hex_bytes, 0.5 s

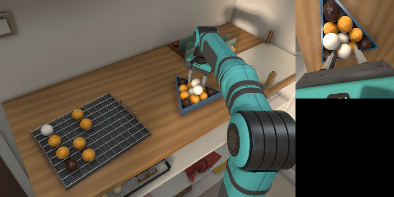R 234 709 859, 0 100 0, -83 0 56, 52. Camera 781, 1 69 73, 100 -2 0

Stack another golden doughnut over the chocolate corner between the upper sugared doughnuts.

90A8975F482180987285F
